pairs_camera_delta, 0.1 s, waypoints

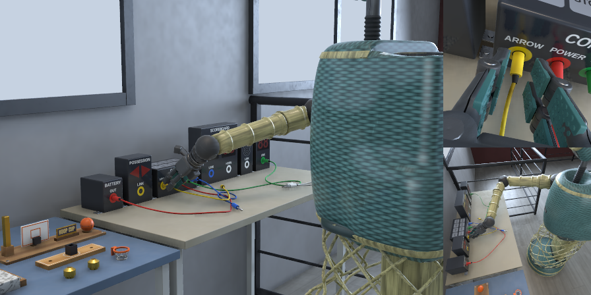R -184 129 2133, -58 56 60, 65 -12 75, 28. Base. Camera 515, 0 -99 -15

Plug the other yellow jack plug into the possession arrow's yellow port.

position x=+50 y=-63 z=+11 rotation rx=-0.6 ry=+8.7 rz=+0.7 grip=+44 | base forward=+0 left=+0 turn_left=+0.0
